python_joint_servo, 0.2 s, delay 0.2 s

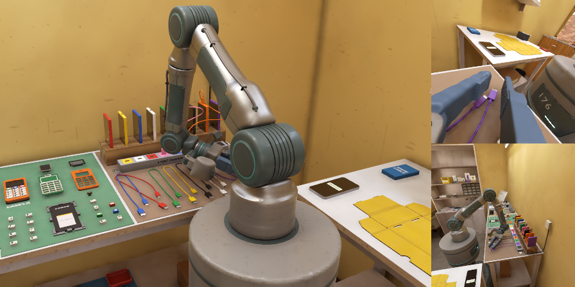R joints -25 50 118 -40 80 -9, 353 -25 43, -38 -87 -33, -92 39 2, 24. Torso joints 171. Base. Camera -764 212 622, 91 -11 -39, -11 -99 3
arm.servo_j([-0.429, 0.878, 2.052, -0.697, 1.396, -0.163])
arm.gripper.move(0.024)
torso.move(0.171)
base.move(0.000, 0.000, 0.000)

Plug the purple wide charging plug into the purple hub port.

arm.servo_j([-0.375, 0.953, 1.961, -0.629, 1.432, -0.194])
arm.gripper.move(0.021)
